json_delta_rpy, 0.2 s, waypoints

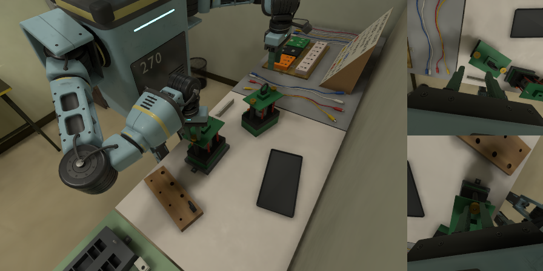R 290 -114 176, 0 1 -100, -85 -52 0, 21. L 389 271 283, 1 0 -100, 1 -100 0, 48. Base. Camera 652 -450 731, -45 48 -75, 80 60 -10

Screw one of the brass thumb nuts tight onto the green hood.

{"right": {"position": {"x": 0.7, "y": -1.0, "z": 0.1}, "rotation": {"roll": 0.0, "pitch": 0.0, "yaw": -15.0}, "grip": 0.09}, "left": {"position": {"x": 0.0, "y": -0.3, "z": 0.0}}}
